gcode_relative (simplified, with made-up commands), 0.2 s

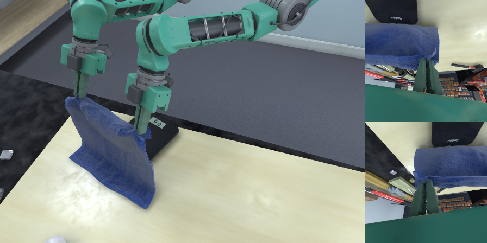R 664 -265 405, 47 -4 -88, -11 99 -10, 5. L 683 -35 406, 48 -4 -88, 26 96 10, 4. Base. Camera 1013 358 993, -53 -41 -74, -55 84 -7

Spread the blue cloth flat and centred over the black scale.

T1 G91 G1 X-34.5 Y2.4 Z-34.1 A0.2 B5.0 C0.0 S6.6
T2 G91 G1 X-35.2 Y2.5 Z-35.0 A0.5 B5.0 C0.1 S0.0
